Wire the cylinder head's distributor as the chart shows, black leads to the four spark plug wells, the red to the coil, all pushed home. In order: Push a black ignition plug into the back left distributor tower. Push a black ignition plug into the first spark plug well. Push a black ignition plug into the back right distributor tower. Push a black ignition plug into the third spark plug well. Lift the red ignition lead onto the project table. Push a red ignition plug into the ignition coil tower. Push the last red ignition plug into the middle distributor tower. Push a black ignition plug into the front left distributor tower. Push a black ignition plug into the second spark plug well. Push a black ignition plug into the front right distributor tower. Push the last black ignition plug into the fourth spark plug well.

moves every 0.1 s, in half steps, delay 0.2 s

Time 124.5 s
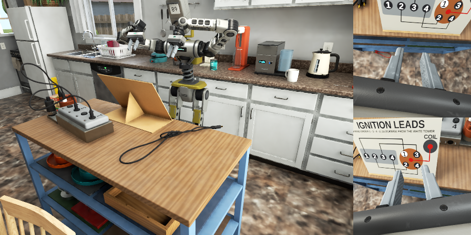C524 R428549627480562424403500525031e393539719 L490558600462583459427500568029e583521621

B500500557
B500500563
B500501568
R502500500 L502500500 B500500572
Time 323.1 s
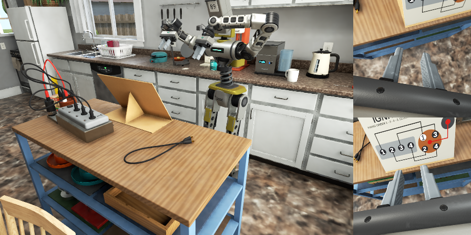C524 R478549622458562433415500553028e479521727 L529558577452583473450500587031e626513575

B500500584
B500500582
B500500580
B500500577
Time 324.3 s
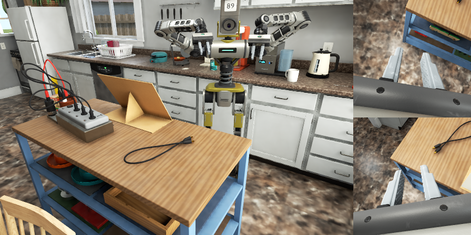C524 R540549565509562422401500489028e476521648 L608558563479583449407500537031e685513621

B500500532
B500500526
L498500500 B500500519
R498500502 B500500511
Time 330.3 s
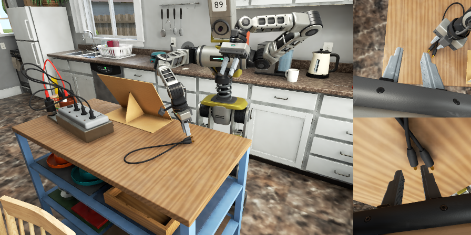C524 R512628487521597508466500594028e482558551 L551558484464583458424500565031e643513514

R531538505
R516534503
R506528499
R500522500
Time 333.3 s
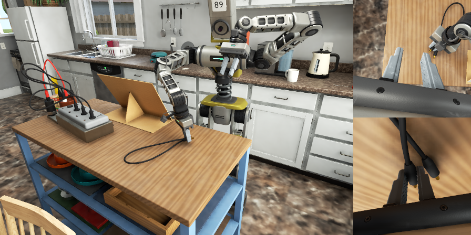C524 R512635489519598505462503592017e480561552 L551558483464583458424500565031e643513514

R494408523472474523500
R494414527470470525500
R494416527470468525500
R494416527468468525500
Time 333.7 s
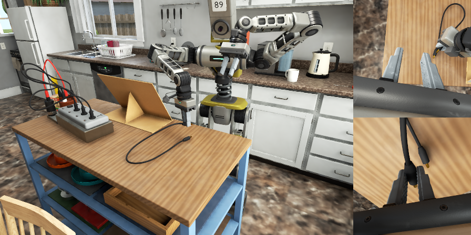C524 R510616492506599489447512584017e473543558 L551558483464583458424500565031e643513514

R495416529468470527500
R497414528468470527500 L498500502500500500503
R497414528468468527500e487444561 L494510505498500502500
R497414528468468527500e486450566 L487522507496500502505
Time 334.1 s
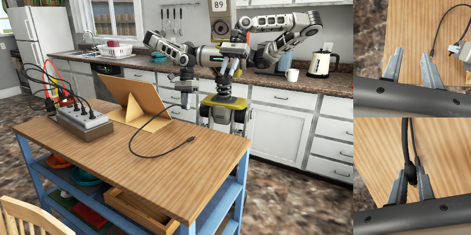C524 R509598498492594466427518565017e468528569 L551558483464583458424500565031e643513514

R497414528468470525500e484460568 L475540514492498505500
R498412526466470525500e482468568 L464556521489496509503
R498412526468470525500e482476568 L456574526485496511500
R500412526470472525500e482482568 L451582531485494511504
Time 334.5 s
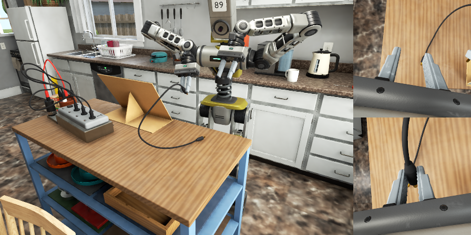C524 R509580504486580442411515542017e465517583 L548563485462581455424500565038e640513514

R500414520476476520500e487488561 L447586533485494511500
R499416514481482516500e491490553 L445586533483496514504
R501418508487488509500e498490540 L447586533483496514500
R502420504491492507500e503486530 L449584533483496514500
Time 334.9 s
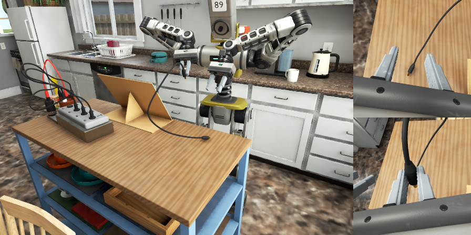C524 R508561509488563423402506520017e461513598 L538580491458572445421501561045e626512510

R500420500494494505500e506486524 L451584531483496516500
R498422498496496502500e508488517 L454582526485496515500
R500430498496498502500e509488513 L466574521487496513500
R502442500496498502500 L475562514487496509500
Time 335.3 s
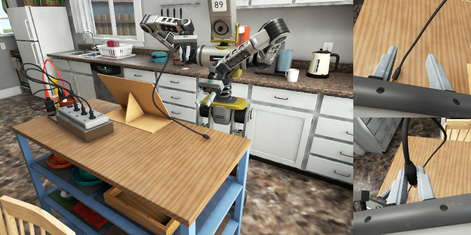C524 R508544510490556418401501513017e461511605 L527598498454561435419501559049e602521505

R502456500 L487546507491496507500
R500472500 L496530502494498505500
R500486500498500500500 L500514500
hold
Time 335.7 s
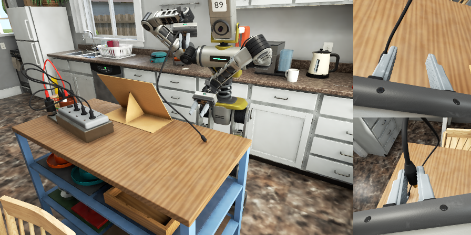C524 R508531510491555417401500511017e463508607 L521612501452551429417500556049e586535504

hold
hold
hold
hold
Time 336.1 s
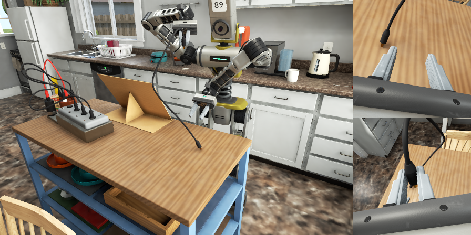C524 R509529510491554416401500511017e463508607 L521614501451550428417500556049e585537504

hold
hold
hold
hold
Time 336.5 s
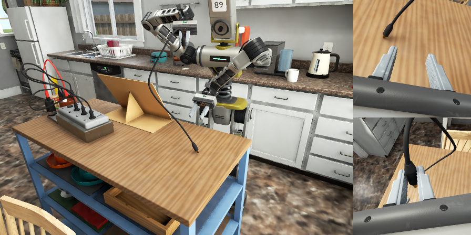C524 R509529510491554416401500511017e463508607 L521614501451550428417500556049e585537504

hold
hold
hold
hold
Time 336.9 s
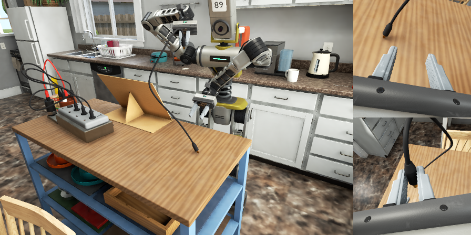C524 R508529510491554416401500511017e463508607 L521614501451550428417500556049e585537504

hold
hold
hold
hold
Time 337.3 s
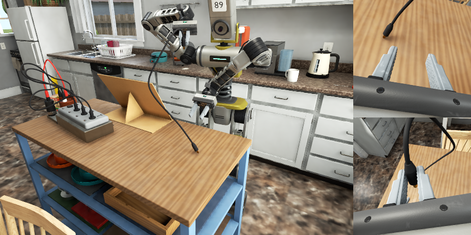C524 R508529510491554416401500511017e463508607 L521614501451550428417500556049e585537504

hold
hold
L499502494502500496500
L497506486505500492500
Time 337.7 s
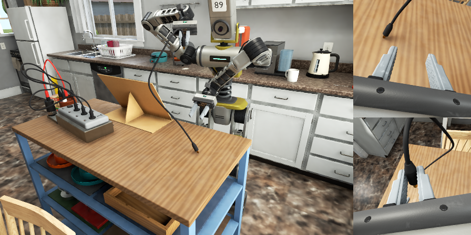C524 R508529510491554416401500511017e463508607 L521614501451550428417500556049e585537504

L496510474511500483500
L495516466514502475500
L495516462515502471500
L494516460515502471500
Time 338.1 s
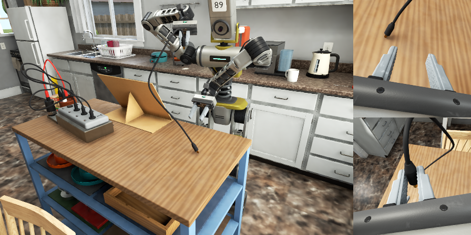C524 R508529510491554416401500511017e463508607 L520615498455556430417504556049e587536503

L494516460517502470500
L494516460517500468500e502508496
L494514460517500468500e497516494
L496516460517502468500
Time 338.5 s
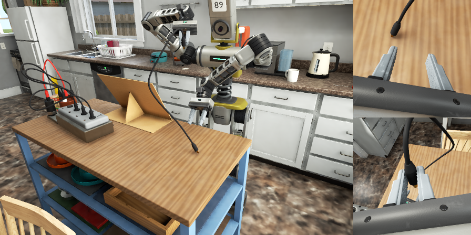C524 R508529510491554416401500511017e463508607 L519619490468572439420515559049e588533503

L496514460517502470500
L495514462517502470500
L497514462515502469500
L497514462515502469500
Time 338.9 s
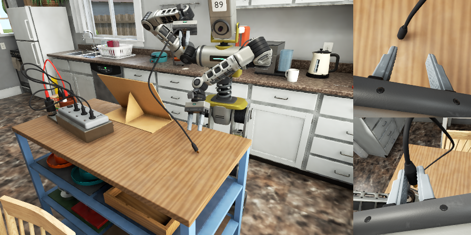C524 R509529510491554416401500511017e463508607 L518622481486585449425524561049e586537503

L497518462516502473500
L499522464514502477500
L501532470509502485500
L504538476503502492500
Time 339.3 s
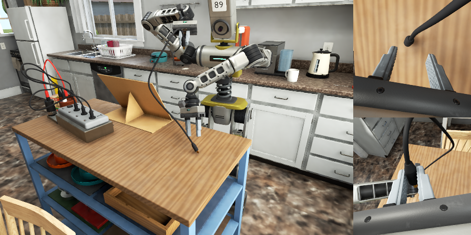C524 R508529510491554416401500511017e463508607 L517625473505592460432532566049e579545504

L506540481
L505534486
L503522490
L499510494
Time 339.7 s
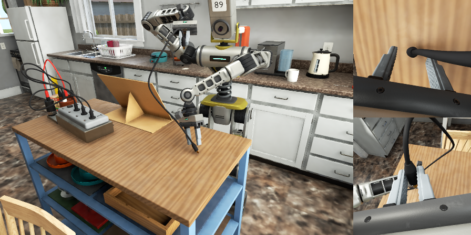C524 R509529510491554416401500511017e463508607 L518633468512593464435535568049e575554506

L500504498
hold
hold
L500498498500500500460
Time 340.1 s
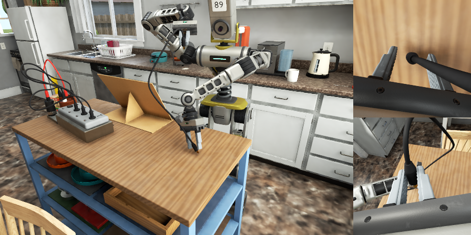C524 R508529510491554416401500511017e463508607 L518636466512593464435535568049e575556506

L500498498500500500460
L500500500500500500460
L500500502500500500483
R498500498 L500498500
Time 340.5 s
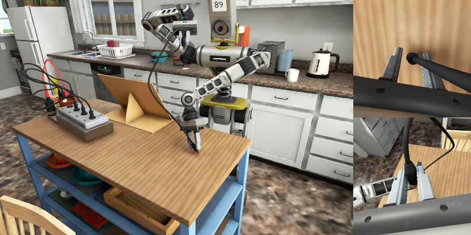C524 R508529510491554416401500511017e463508607 L518636466512593464435535568017e575556506

R492506499 L502488502500500502500
R484516497502502500500 L504474502500498504500
R472530497504504500500 L508452505499498506500
R457540496506506499500 L513434507499500510500
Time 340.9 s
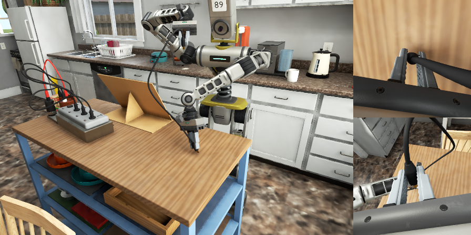C524 R508530510491554416401500511017e462509607 L519635466512593464435534568017e576555505

R445550495506508499500 L515416509499500512500
R439558493506510499500 L517404511499500514500e553426491
R443554493506508499500e482524506 L519400510499500514500e556426497
R451546494506506499500e486518505 L521400510499498514500
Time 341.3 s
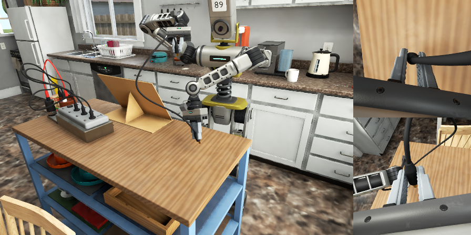C524 R499538509488558419401500515017e459513608 L521622468505593463433531567017e584544502

R464532497504506500500 L525402512499498516500
R478522498502504500500 L529404515499498516500
R490510499 L538410521498500518500
L544414524498500518500
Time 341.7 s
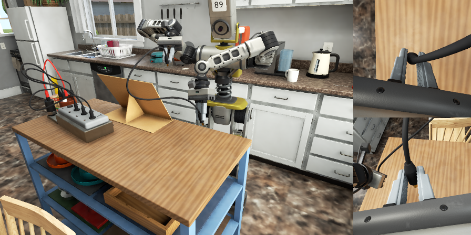C524 R489548508484561422402500520017e455518609 L525600470495592462429523566017e597529502

L552418525498498520500
L555420527498498520500
L557420529498500520500
L557422529500500520500e595484528
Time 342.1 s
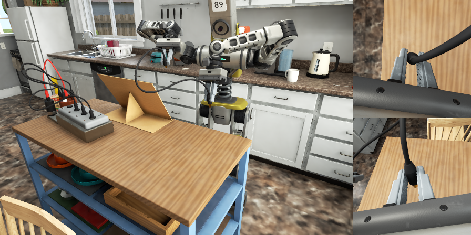C524 R487549508483561423402500521017e454518609 L535581475482590460426514565017e615520504

L550430526500498518500
L542442520499498516500
L529458513499500510500
L519472510499500506500
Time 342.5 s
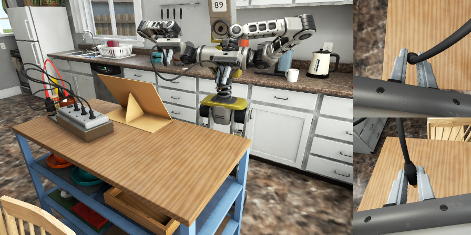C524 R488549508483561423402500521017e455519609 L546565481469585458424504565017e635516509

L508486505
L502496502500500502500
hold
hold
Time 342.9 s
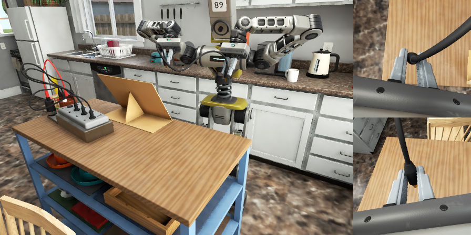C524 R487549508483561423402500521017e455519609 L551558484464583457424500565017e643517512

hold
hold
hold
B497500502
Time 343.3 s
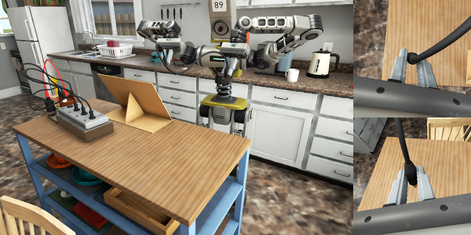C524 R487549508483561423402500521017e455519609 L551558484464583458424500565017e643517512

B489500508
B478500517
B467499527
R504496504 L504496504 B457498535
